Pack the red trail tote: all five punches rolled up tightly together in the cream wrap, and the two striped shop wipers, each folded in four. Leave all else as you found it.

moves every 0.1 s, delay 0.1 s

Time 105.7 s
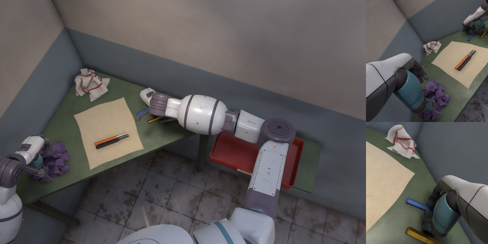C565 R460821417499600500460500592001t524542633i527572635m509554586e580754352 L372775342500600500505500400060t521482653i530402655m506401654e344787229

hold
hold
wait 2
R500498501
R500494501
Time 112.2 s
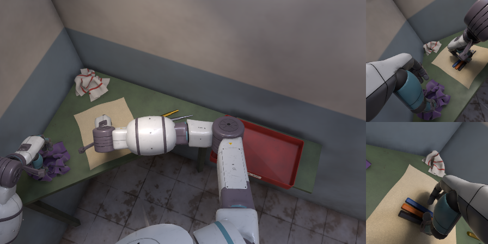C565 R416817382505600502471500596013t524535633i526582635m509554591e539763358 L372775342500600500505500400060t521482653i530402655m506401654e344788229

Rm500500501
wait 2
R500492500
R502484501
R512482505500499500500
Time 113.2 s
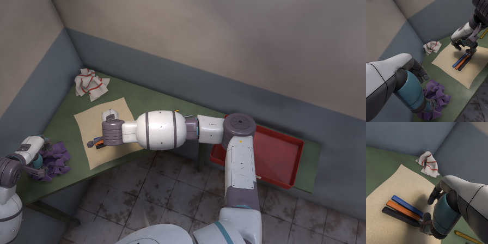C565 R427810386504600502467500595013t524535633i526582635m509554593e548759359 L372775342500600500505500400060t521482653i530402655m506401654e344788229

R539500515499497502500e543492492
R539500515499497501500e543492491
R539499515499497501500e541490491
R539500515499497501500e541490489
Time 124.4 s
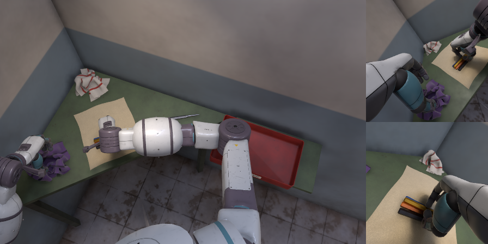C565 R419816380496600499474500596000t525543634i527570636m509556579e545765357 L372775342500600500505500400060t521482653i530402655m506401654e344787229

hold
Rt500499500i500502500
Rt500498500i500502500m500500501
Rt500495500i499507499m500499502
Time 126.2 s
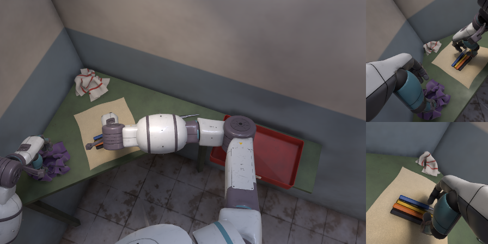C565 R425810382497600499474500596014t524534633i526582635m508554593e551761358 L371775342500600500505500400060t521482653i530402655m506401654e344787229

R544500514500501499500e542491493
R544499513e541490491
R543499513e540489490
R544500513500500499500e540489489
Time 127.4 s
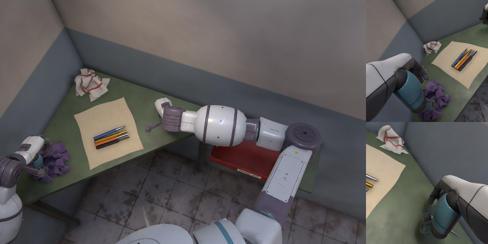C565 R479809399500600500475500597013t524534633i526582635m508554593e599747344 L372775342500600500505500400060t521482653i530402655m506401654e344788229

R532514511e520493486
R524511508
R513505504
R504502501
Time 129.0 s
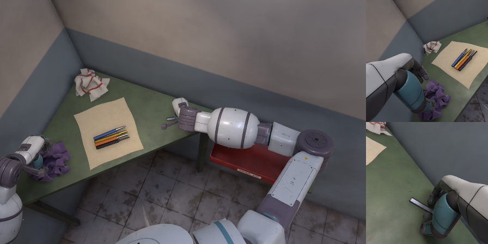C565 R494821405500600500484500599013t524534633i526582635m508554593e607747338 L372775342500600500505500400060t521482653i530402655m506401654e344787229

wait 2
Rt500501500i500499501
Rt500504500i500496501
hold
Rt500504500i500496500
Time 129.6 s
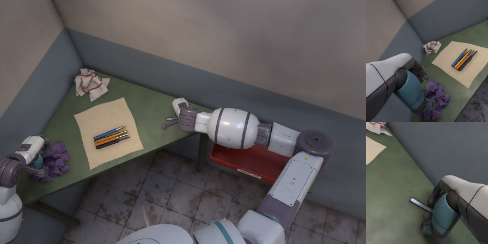C565 R494821405500600500484500599011t524536633i526580635m508554593e607747338 L372775342500600500505500400060t521482653i530402655m506401654e344787229

Ri500495500
hold
Rt500502500i500496501
Rt500503500i500496501
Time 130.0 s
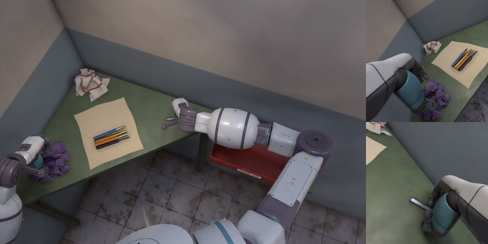C565 R494822405500600500484500599004t524540633i527574635m508554593e607748338 L372775342500600500505500400060t521482653i530402655m506401654e344787229

Rt500503500i500499501
Rt500499500
Rt500501499i500498499m500500498
Rt500502499m500499496
Rt501504499i501496499
Rm500500496
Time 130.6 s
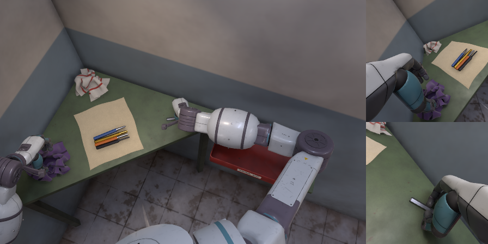C565 R494822405500600500484500599002t524541633i527572635m508554591e607748338 L372775342500600500505500400060t521482653i530402655m506401654e344787229

Rm501500496
Rt500503499i500497499m501500496
Rm500500496
hold
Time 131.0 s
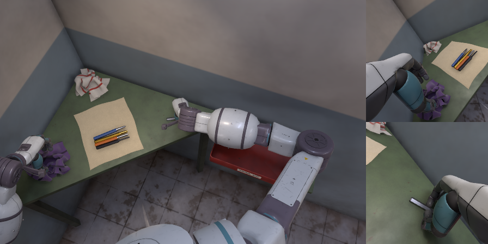C565 R494821405500600500484500599001t524542633i527572635m509554586e607747338 L372775342500600500505500400060t521482653i530402655m506401654e344787229

hold
hold
Rm500501499
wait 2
R500498499
R500494499
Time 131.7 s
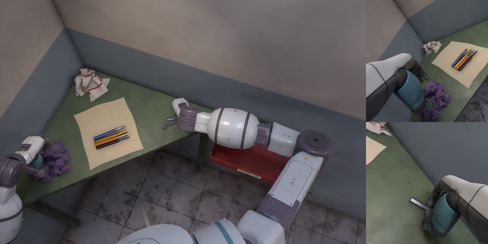C565 R494821405500600500484500599001t524542633i527572635m509555582e607748338 L372775342500600500505500400060t521482653i530402655m506401654e344787229

R500491500
R500490500t501503499i501497499
R500489500t501504499i501496499m500500499
R500489500m500500498
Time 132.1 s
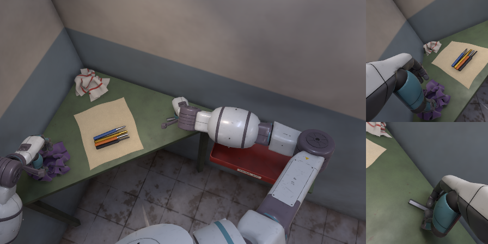C565 R494818405500600500484500599000t524542633i527571635m509555582e607747338 L372775342500600500505500400060t521482653i530402655m506401654e344787229

R500489501m500501497
R500490500t500505498i500495498
R500494500
hold
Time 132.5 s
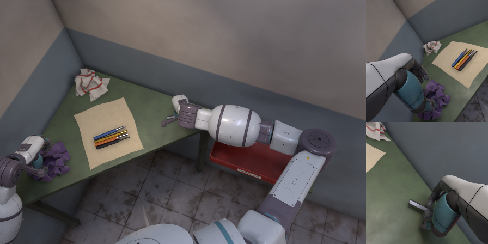C565 R494814405500600500484500599000t524543633i527570636m509556579e608745338 L372775342500600500505500400060t521482653i530402655m506401654e344787229

hold
hold
R494497498500498500500
R487494496500496500500e495497505
R479489494500494501500
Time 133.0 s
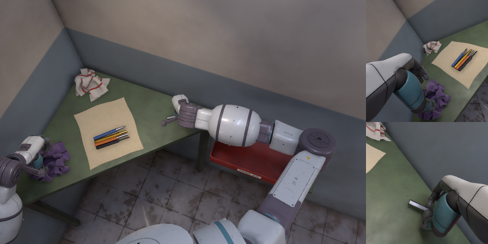C565 R493814405500600500483500599000t524543633i527570636m509556579e607745338 L372775342500600500505500400060t521482653i530402655m506401654e344787229

R474487493500493501500
R471491491499494501500
R469494490499496501500
R469497490e479507513
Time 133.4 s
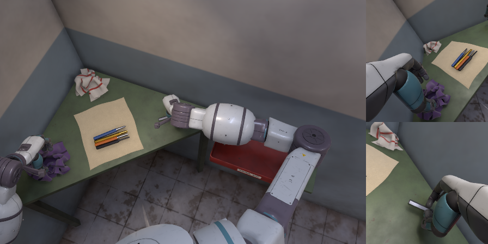C565 R483809402499600500475500597000t524543633i527570636m509556579e603745342 L372775342500600500505500400060t521482653i530402655m506401654e344787229

R468498490500499501500e478507513
R468499490500499501500e477507513
R468499489500498501500
R469499489
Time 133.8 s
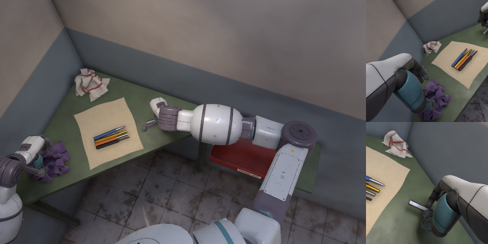C565 R470809398497600499472500596000t524543633i527570636m509556579e593749347 L372775342500600500505500400060t521482653i530402655m506401654e344787229

R469499489500499501500
R469500489500499500500
R468499489500498500500e473507510
R468499489e473506510
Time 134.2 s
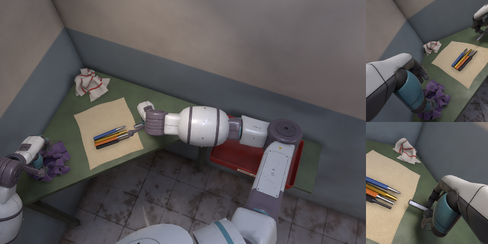C565 R457808393497600499471500596000t524543633i527570636m509556579e583753351 L372775342500600500505500400060t521482653i530402655m506401654e344787229

R468499490500499501500e473506509
R468500489500499501500e472508508
R468498490500499501500e472506508
R469499489500498501500
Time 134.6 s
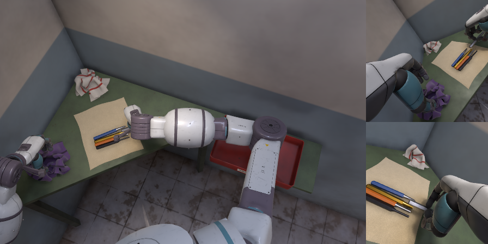C565 R444808388496600499469500595000t524543633i527570636m509556579e572756355 L372775342500600500505500400060t521482653i530402655m506401654e344787229

R469499489
R469499489
R468499489500499501500e470505505
R469501489e471504505
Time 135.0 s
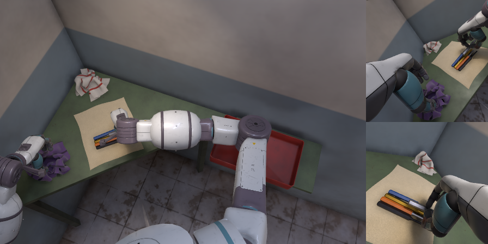C565 R431808384495600499467500594000t524543633i527570636m509556579e559759357 L372775342500600500505500400060t521482653i530402655m506401654e344787229

R470503490500499500500e471504504
R476505492500499500500
R482504494
R492503496
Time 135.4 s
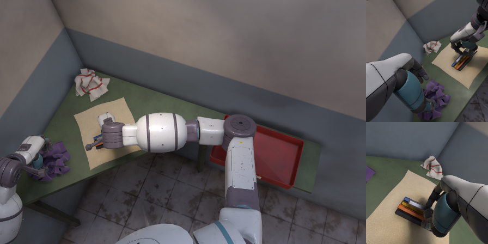C565 R419809380495600498466500594000t524543633i527570636m509556579e548761359 L372775342500600500505500400060t521482653i530402655m506401654e344787229

hold
R500499500
hold
hold
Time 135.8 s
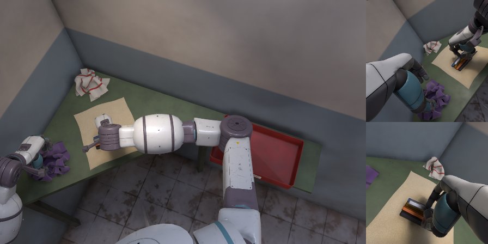C565 R417810379495600498466500594000t524543633i527570636m509556579e546762358 L372775342500600500505500400060t521482653i530402655m506401654e344787229

R500501500500501500500
R499503500
R499505500499502501500
R499506500499503501500
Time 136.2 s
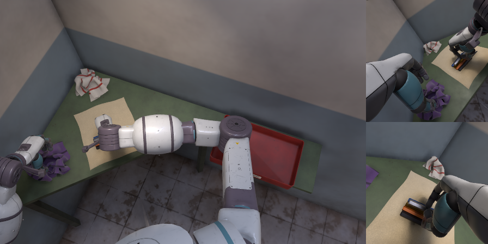C565 R416811379495600498466500594000t524543633i527570636m509556579e545762358 L372775342500600500505500400060t521482653i530402655m506401654e344787229

R499507500500503501500
R498507500500503501500
R499508500t501504499i501495497m500500499
R500508500
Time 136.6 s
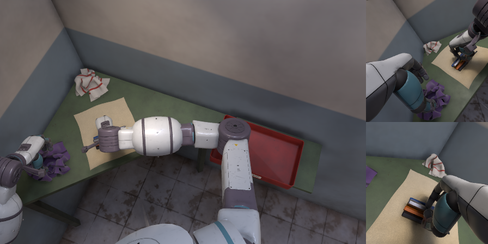C565 R416814379493600498471500596000t524543633i527570636m509556579e545765357 L372775342500600500505500400060t521482653i530402655m506401654e344787229

R501507500
R500504500
R500502500
hold
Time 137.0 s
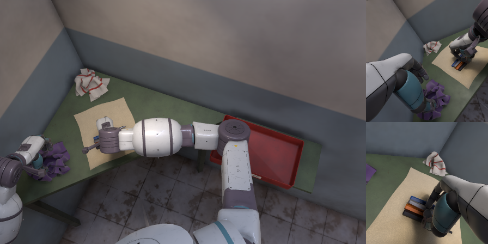C565 R416816379493600498471500596000t524543634i527570636m509556578e545766357 L372775342500600500505500400060t521482653i530402655m506401654e344787229

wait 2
Rt500502499i500497498
R500500500t499500500i500499500
Rt500499500i500501500
Rt500499500
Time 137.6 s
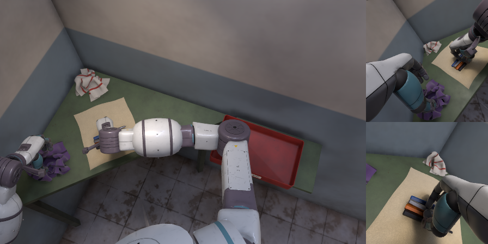C565 R416817379493600498471500596000t524542634i527570636m509556578e545766356 L372775342500600500505500400060t521482653i530402655m506401654e344787229

Rt501498500i500502500
Rt500498500
Rt500495500i499506500m500499504
Rt500493500i499509499m500499507
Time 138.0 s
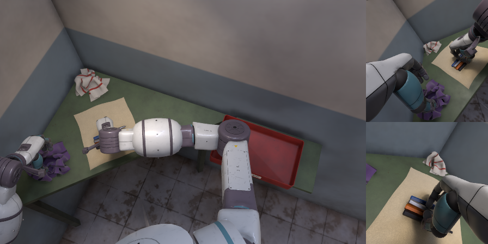C565 R416817379493600498471500596003t525541634i527572636m509556578e545766356 L372775342500600500505500400060t521482653i530402655m506401654e344787229

Rt500494500i499508499m500500507
Rt500498500m500500508
Rt500500499m500500507
Rm500499505
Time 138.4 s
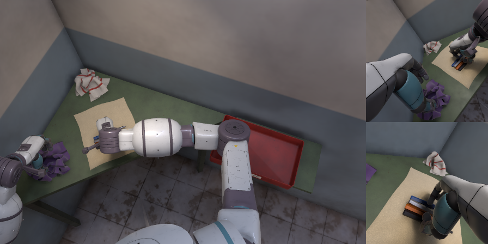C565 R416817379493600498471500596013t524534634i526581635m509555587e545766356 L372775342500600500505500400060t521482653i530402655m506401654e344787229

Rm500500503
hold
Rm500500501
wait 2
R500493500e500493503
R502485499500499500500t500499500i500501500
